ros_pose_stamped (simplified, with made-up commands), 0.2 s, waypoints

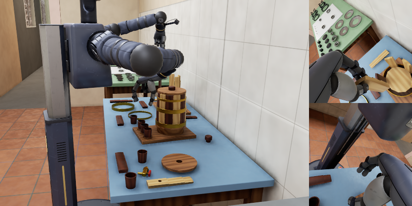R 211 -246 253, -11 6 -99, -61 79 11, 54, tips 15 12 125, 24 81 125, 7 81 125, -10 40 66, -22 39 60. L 602 376 400, -1 -12 -99, -38 -92 11, 5, tips 15 -34 124, 23 -55 126, 7 -54 125, -10 -43 56, -22 -42 51. Base. Camera -213 -1278 559, 40 87 -27, 91 -41 2
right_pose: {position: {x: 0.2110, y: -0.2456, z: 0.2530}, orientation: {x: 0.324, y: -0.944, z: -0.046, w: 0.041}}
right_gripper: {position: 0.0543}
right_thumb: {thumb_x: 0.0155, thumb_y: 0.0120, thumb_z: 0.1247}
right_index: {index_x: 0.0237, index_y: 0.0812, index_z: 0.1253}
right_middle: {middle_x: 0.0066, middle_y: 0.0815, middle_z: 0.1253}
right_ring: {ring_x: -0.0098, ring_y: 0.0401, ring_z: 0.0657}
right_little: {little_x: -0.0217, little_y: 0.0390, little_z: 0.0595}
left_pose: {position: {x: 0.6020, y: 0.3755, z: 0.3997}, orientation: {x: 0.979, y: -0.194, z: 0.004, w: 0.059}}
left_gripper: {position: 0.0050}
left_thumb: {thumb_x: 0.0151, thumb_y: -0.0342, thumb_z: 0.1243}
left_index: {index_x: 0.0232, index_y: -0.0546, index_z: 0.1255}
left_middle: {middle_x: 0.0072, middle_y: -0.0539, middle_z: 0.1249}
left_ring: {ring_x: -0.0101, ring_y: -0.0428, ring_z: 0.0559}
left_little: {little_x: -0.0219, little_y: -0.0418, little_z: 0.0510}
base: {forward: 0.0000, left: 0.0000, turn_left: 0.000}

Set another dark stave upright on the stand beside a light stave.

right_pose: {position: {x: 0.1794, y: -0.2513, z: 0.2058}, orientation: {x: 0.427, y: -0.903, z: -0.039, w: 0.003}}
right_gripper: {position: 0.0548}
right_thumb: {thumb_x: 0.0155, thumb_y: 0.0112, thumb_z: 0.1247}
right_middle: {middle_x: 0.0066, middle_y: 0.0822, middle_z: 0.1252}
right_ring: {ring_x: -0.0099, ring_y: 0.0402, ring_z: 0.0651}
right_little: {little_x: -0.0217, little_y: 0.0398, little_z: 0.0587}
left_pose: {position: {x: 0.6272, y: 0.3999, z: 0.3495}, orientation: {x: 0.997, y: -0.068, z: 0.006, w: 0.047}}
left_gripper: {position: 0.0000}
left_thumb: {thumb_x: 0.0161, thumb_y: -0.0553, thumb_z: 0.1163}
left_index: {index_x: 0.0212, index_y: -0.0446, index_z: 0.1215}
left_middle: {middle_x: 0.0054, middle_y: -0.0420, middle_z: 0.1181}
left_ring: {ring_x: -0.0106, ring_y: -0.0423, ring_z: 0.0560}
left_little: {little_x: -0.0215, little_y: -0.0418, little_z: 0.0509}
